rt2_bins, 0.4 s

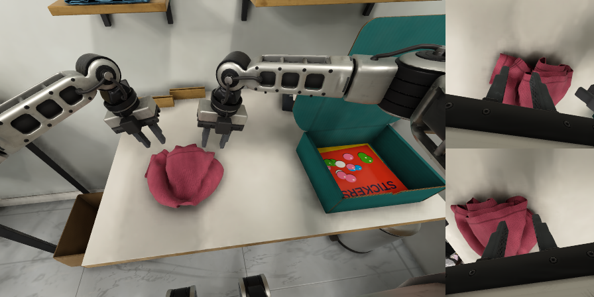R 465 -34 857, 0 24 -97, -2 -97 -24, 40. L 493 128 859, -1 -24 -97, -2 -97 24, 35. Base. Head -8 50. Camera 116 -11 1248, 64 -9 -77, -14 -99 0

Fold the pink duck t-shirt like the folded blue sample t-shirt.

0 131 129 122 126 128 128 163 129 126 124 135 127 128 175 128 128 128 128 128
